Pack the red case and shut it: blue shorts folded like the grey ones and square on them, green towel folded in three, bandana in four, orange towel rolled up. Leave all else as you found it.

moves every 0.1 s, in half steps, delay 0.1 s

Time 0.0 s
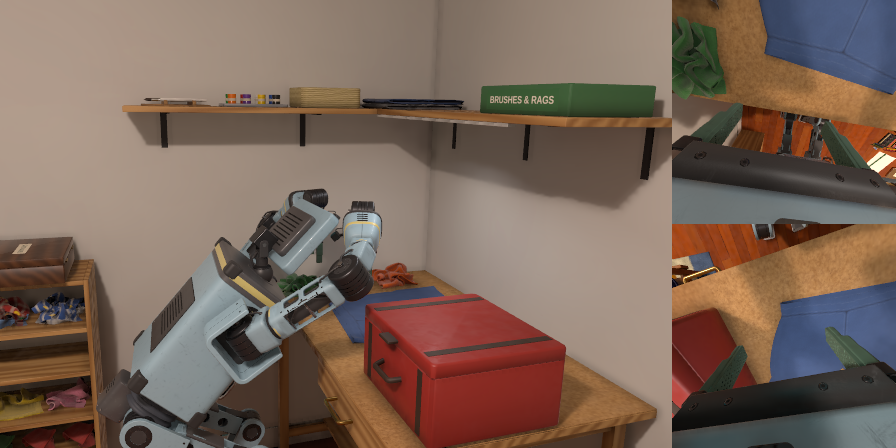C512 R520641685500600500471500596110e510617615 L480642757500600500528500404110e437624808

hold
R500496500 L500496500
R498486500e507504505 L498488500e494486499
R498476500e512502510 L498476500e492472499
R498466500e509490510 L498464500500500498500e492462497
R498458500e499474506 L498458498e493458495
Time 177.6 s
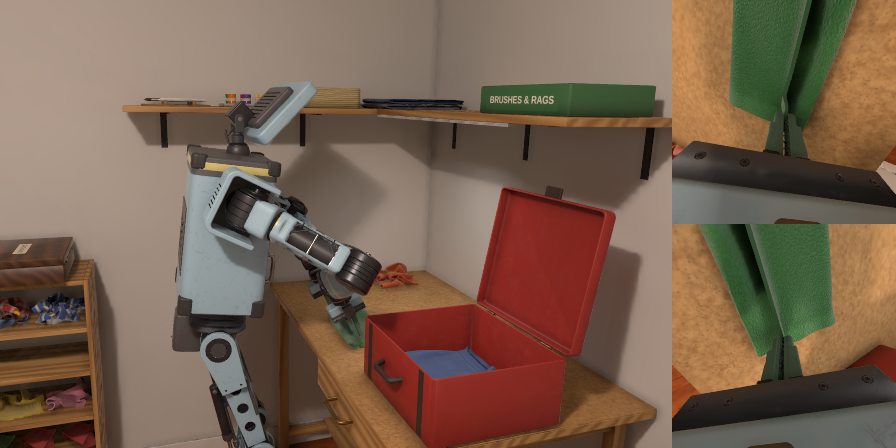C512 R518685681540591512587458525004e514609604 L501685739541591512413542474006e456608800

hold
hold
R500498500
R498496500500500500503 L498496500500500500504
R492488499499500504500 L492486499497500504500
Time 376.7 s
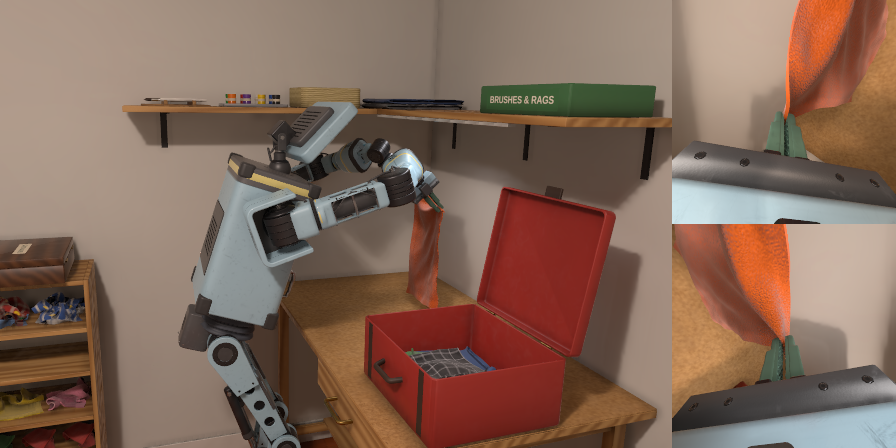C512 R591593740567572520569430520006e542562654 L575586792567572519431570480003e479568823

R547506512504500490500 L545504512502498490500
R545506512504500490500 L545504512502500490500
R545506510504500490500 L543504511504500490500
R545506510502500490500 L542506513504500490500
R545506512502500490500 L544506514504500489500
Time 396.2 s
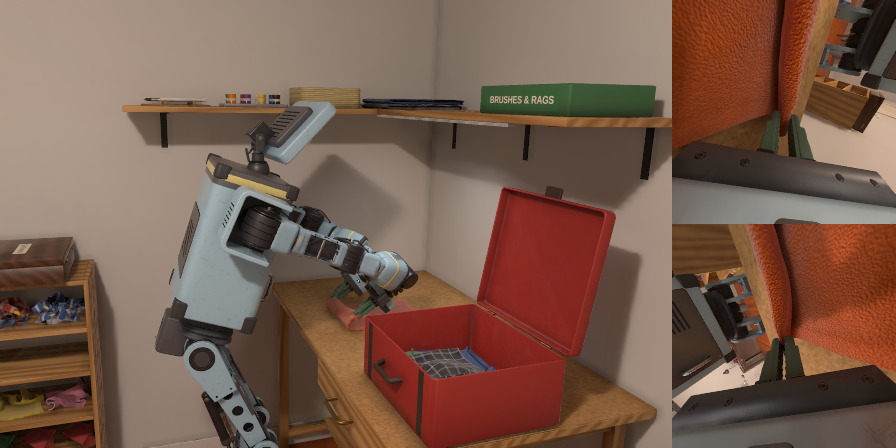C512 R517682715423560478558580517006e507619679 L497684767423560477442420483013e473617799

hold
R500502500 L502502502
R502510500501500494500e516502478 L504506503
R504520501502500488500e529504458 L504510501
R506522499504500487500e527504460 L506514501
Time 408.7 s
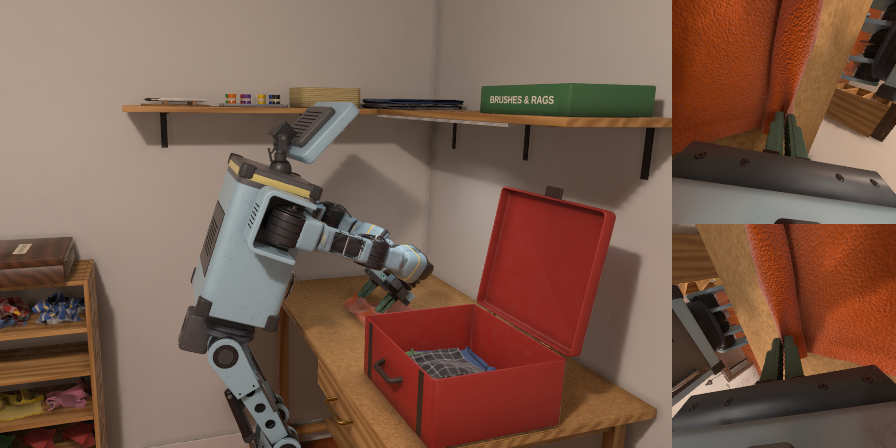C512 R536683726432571481568571520005e526617683 L523683769432571480432430480004e494613802

hold
hold
R502500500501500492500 L500498500501500494500
R500496500502500486500 L498496500502500486500
R500492498505500485500 L498494500505500485500
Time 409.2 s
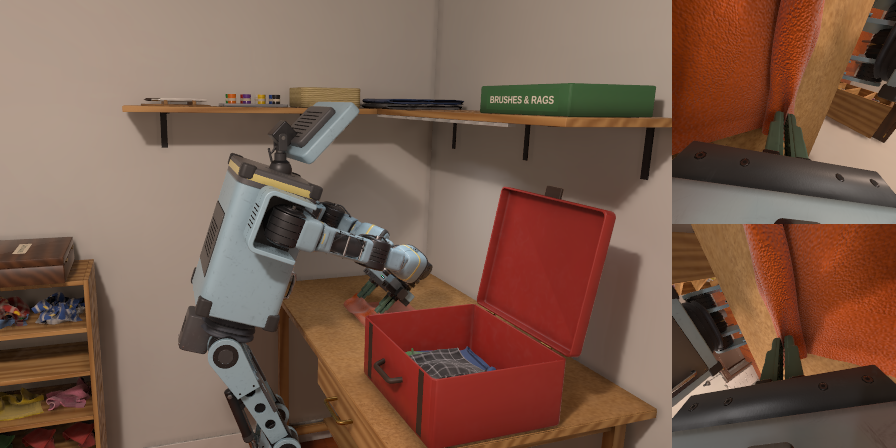C512 R536683726436575481572567520005e531616676 L523683769436575481428433479004e492611805

R498490500507500483500 L498492500505500483500
R498490500508500477500 L498490500506500477500e480470535
R498488498507500471500 L498486500507500471500
R498486498508500467500 L496484499510500467500
R498486500510500467500 L496484499510500467500
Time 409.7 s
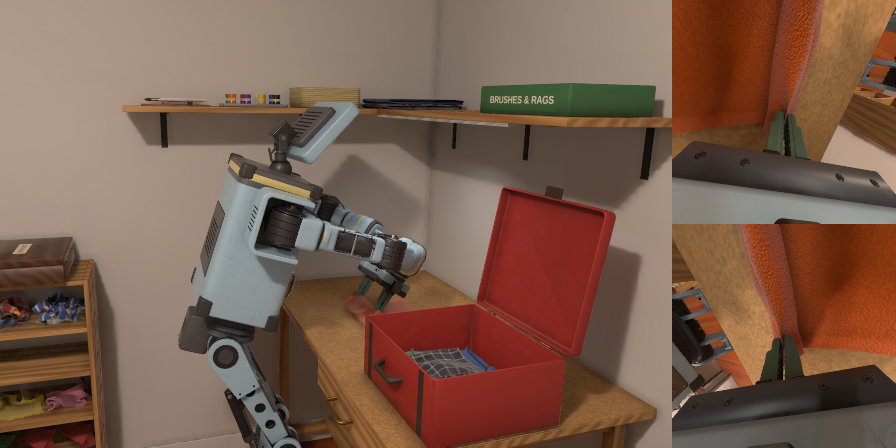C512 R536680726456589487585546525005e540610661 L522680769456589488415454475004e485604814

R498486500510500467500 L498484500507500469500
R498486500509500471500 L498486500507500471500
R498490500505500483500 L498490498505500481500
hold
hold
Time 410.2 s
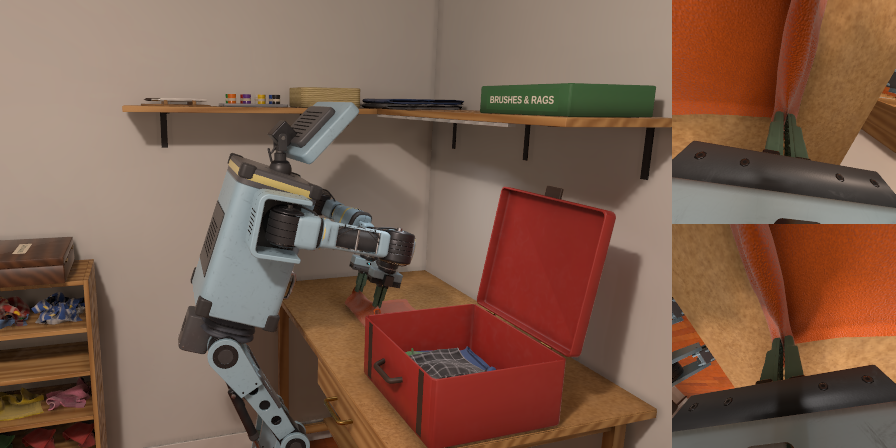C512 R535677726475597493593526527005e544605655 L521677769476597493407475473004e480600820

hold
hold
B493500500
B479500500
B465499500
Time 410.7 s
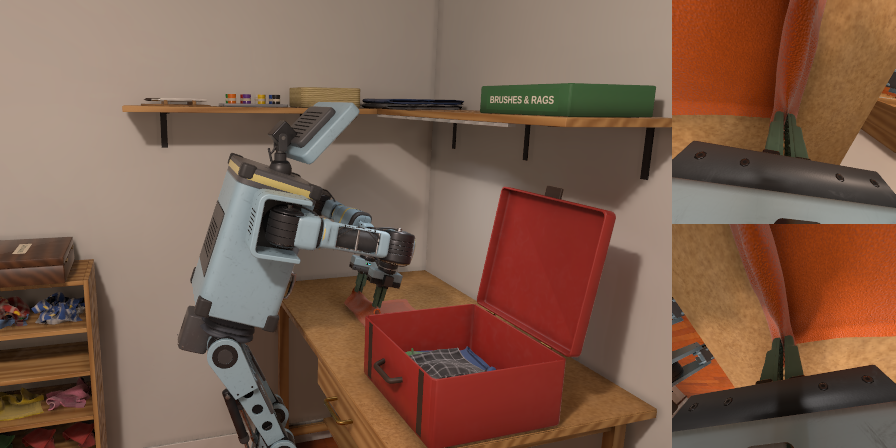C512 R532678725474596492593527527005e540605654 L519678768475596493407474473004e476600819

B457499499
B459499499
B471499500
hold
hold
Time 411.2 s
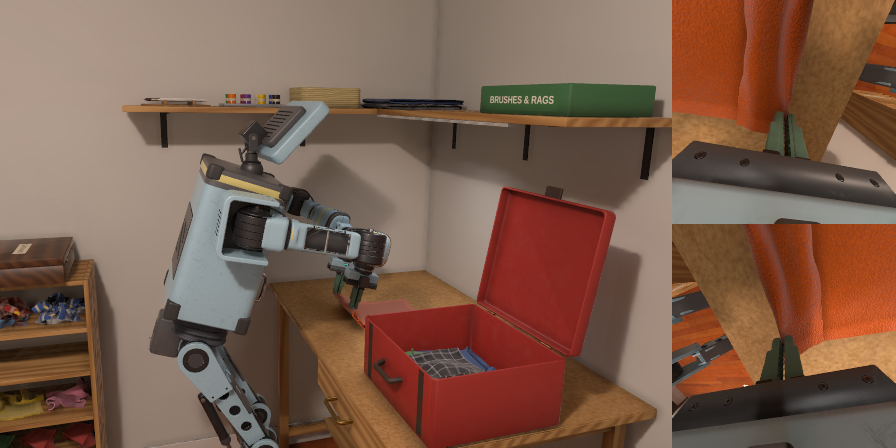C512 R514677719476597493593525527005e524605649 L500676762476597493407475473004e460600814

hold
hold
hold
hold
hold
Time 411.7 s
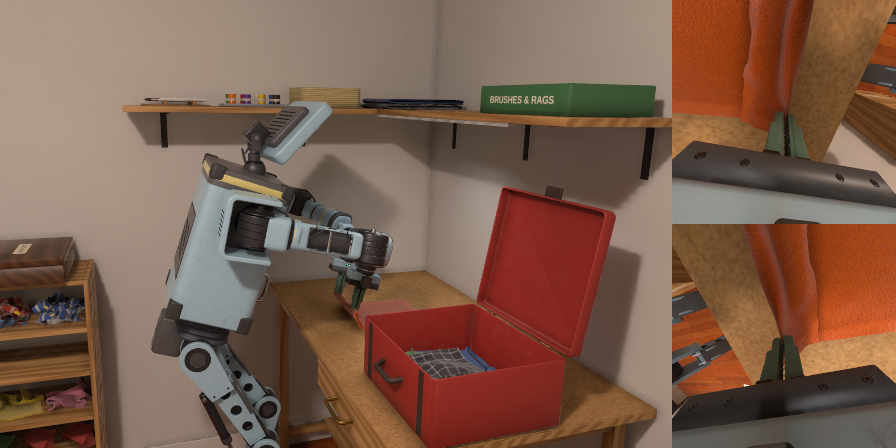C512 R515677719475597493593526527005e525605649 L502677762475597493407474473004e460600814

hold
hold
hold
R498510500504500487500 L498510502504500487500
R496520501507500471500 L496520501509500473500
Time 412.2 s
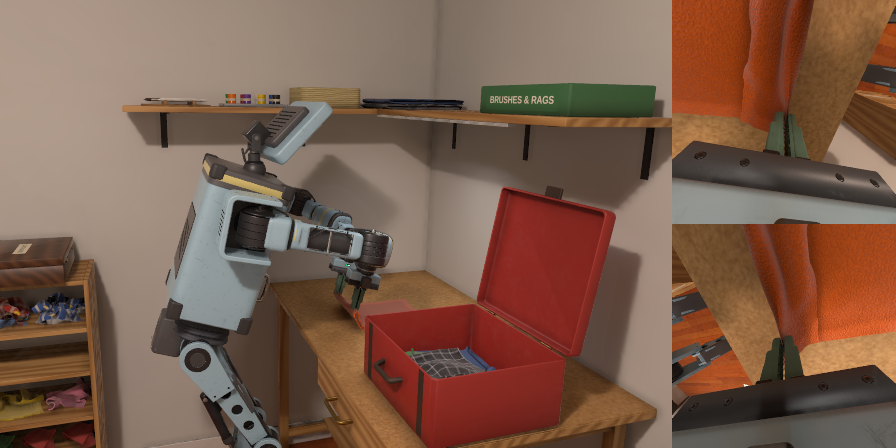C512 R515678719479598494594522527005e525605648 L502678763479598494406478473004e459600815

R496522501510500465500 L492522501510498467500
R496518501509500469500 L494518501507498469500
R498512500505500481500 L496512499503500480500
R500504500
hold
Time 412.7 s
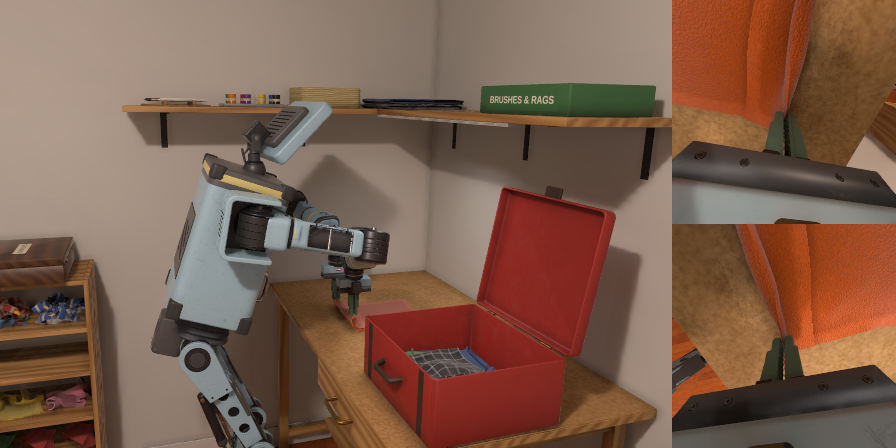C512 R514682720500600500596500528005e525603647 L501682763500600500404500472004e454602818

hold
R494512499504500490490 L496512499504500490490
R492524499505500481500 L492524499507500481500
R492528497506500479500 L488528498506500479500
R492526499508500479507 L490524498506500479510
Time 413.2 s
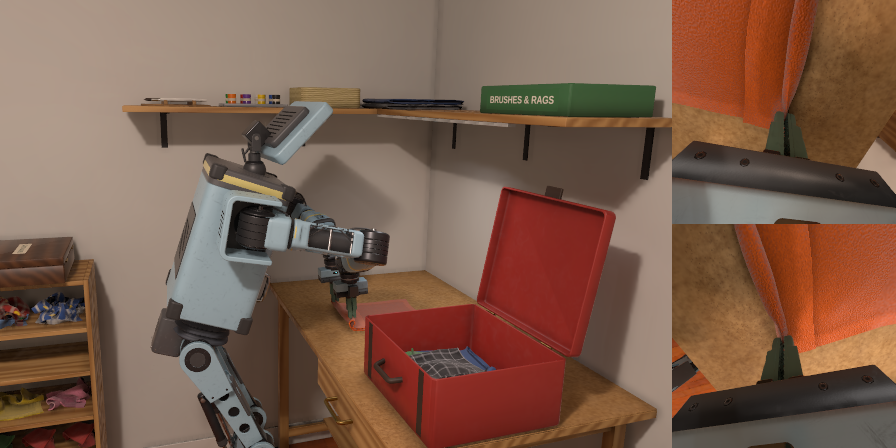C512 R513686719511599503595489528003e525604647 L499686762511599503405511472003e452604819

R494516499504500487500 L494514497504500487507
hold
hold
hold
hold
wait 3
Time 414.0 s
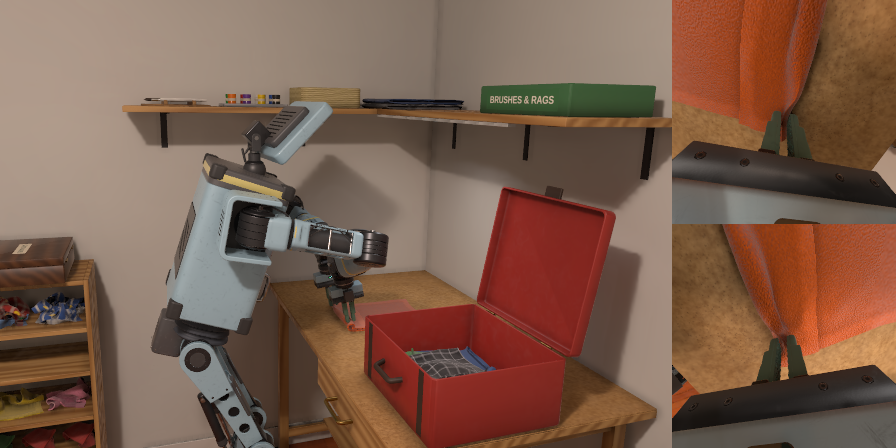C512 R512688719517598505595483527010e525605648 L499688762517598505405517472010e451606819

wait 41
R500500500500500500509 L500500500500500500509
hold
L500498500
hold
R502498500500500502521 L502498502500500500521
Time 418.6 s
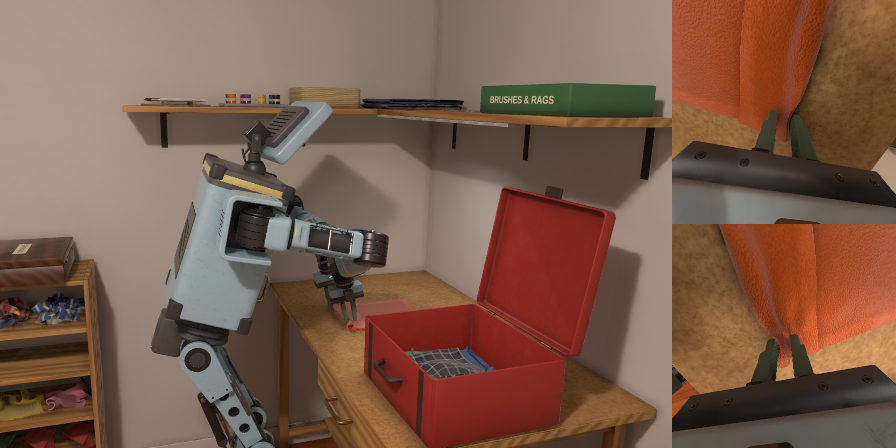C512 R512688719517598505595483527019e525605648 L499688762517598505405517472019e451606819

R504490501497500506500 L506492503497500506500
R508482501496500510527 L510482504496500511527
R508478503498500514500 L511478504498500512500
R510480502498500514529 L512482502498500512529e515480496
R511492504496498511500 L514494502496500511500
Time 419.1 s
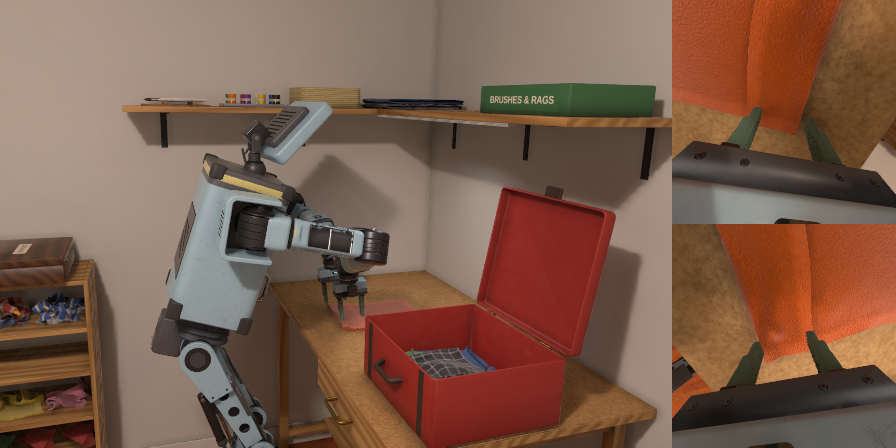C512 R514684719508600502596492528075e525603647 L501684763508600503404508472075e453602819

R511504504496500510532 L518504503496500510532
R511512504498500510500 L517510505496500510500
R513512504499500508500 L515510505497500508500
L510506502
L502502500500500502500
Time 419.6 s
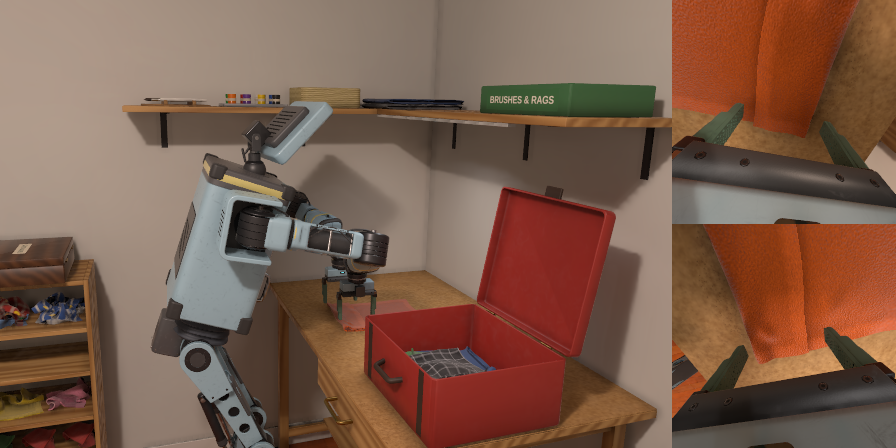C512 R517686721500600500596500528107e525605648 L505685764500600500404500472107e456603817

R500500500500500500500
L500500500
R500502500500500500497 L500502500500500500497
R496508499 L500508500500500498500
R494516497500500498500 L498516500
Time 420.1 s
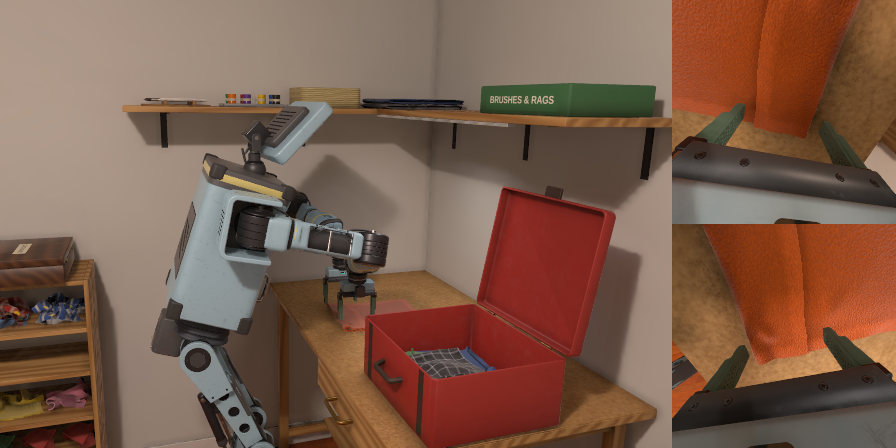C512 R517686720500600500596500528104e524606648 L505686764500600500404500472104e456603816

R494520497 L498518500502500498500
R494520499500500498496 L498518500502500498496
R492518499500500498500 L498518500500500498500
R492518497500500498494 L498518500500500498493
R494512497500500498500 L498510500500500498500
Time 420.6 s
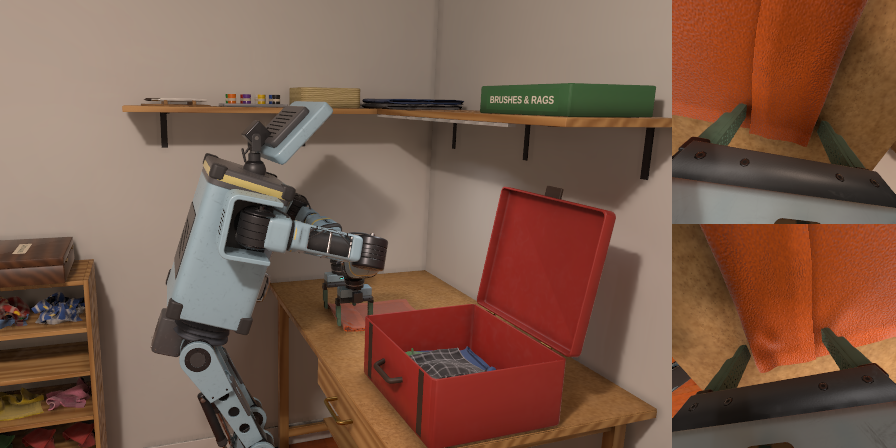C512 R515692720502600500596498528094e524609648 L504691764502600501404502472093e456606816

R496504499500500498493 L496502497500500498494
R496500499 L494500497
R494500499500500500490 L492500499500500500490
R496500499500500500493 L494500499500500500493
R496500499 L496500499
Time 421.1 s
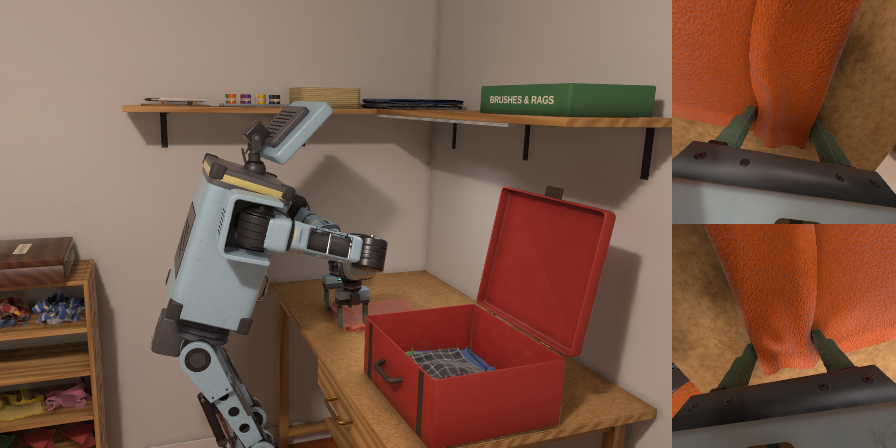C512 R514692720503600501596497528080e524609648 L503691763503600501404503472080e455606816

hold
hold
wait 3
R494500497500500500497 L492500499500500500497
R489500496500500500496 L487500496500500500494
R487500496 L485500495
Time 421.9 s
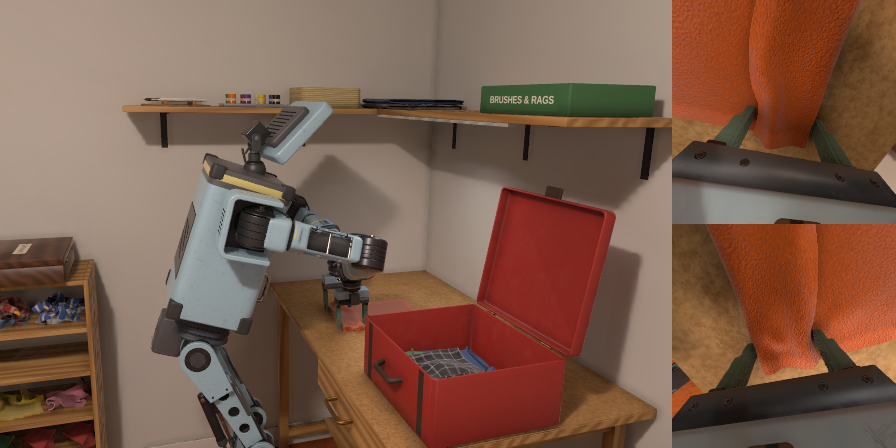C512 R513692719503600501596497528076e524609648 L501691763503600501404503472074e455606817

R485500495500500498497 L485500495500500500497
R487500496 L485500495
R487500496 L485500495
R487500496 L487500496
R486500498500500500495 L489500496500500500497
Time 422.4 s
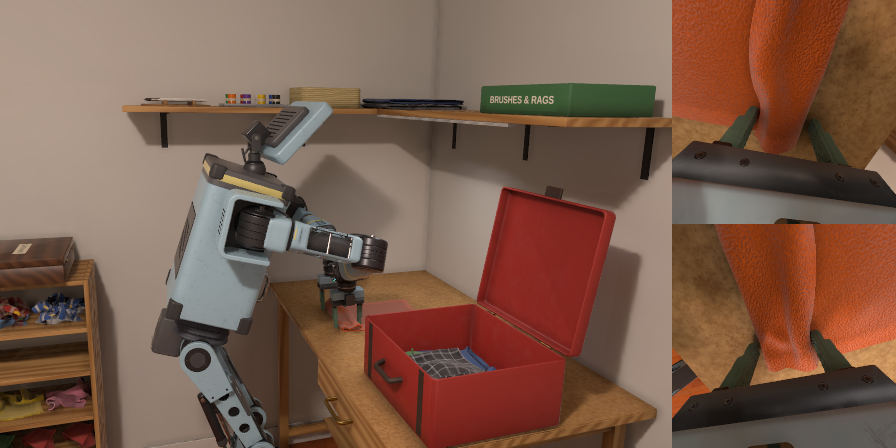C512 R509692718504600501596496528073e524609647 L497691762503600501404503472071e453607818

R488500498 L488500498
R489500496500500500497 L488500498500500500497
R489500496 L489500496e498496502
R489500496500500500496 L489500496500500498497e500496502
R489500496 L489500496
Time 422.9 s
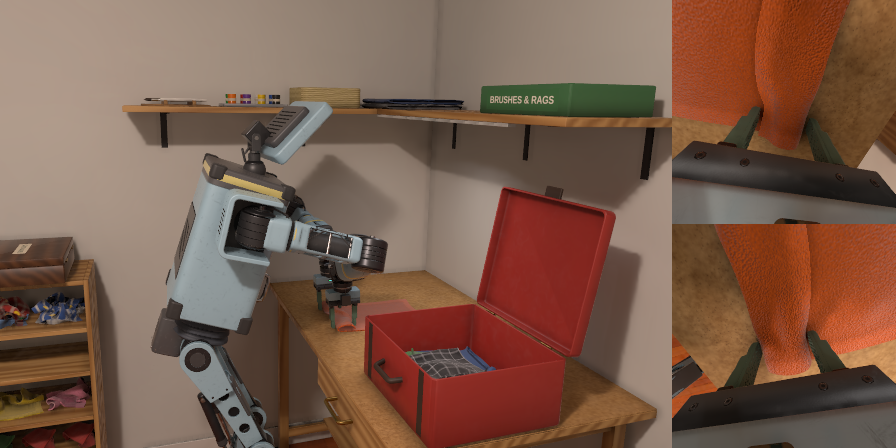C512 R506692717504600501596496528061e524609647 L494691761503600501404504472062e452606818

R490502496e502496502 L488502498
R494498499 L494498499
hold
hold
hold
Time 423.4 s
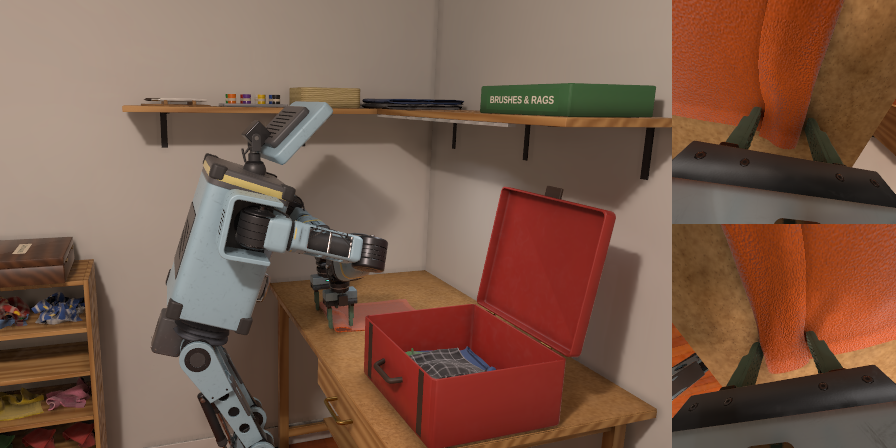C512 R504692716504600501596496528061e524609647 L492691760504600501404504472062e451606819

R494500499500500500496 L494500499500500500496
R488500498501500496500 L490500496500500498500
R490496498504500487500 L492498499504500489500
R496492499508500479503 L498494500506500479500
R498490500506500475500 L500490500506500475500
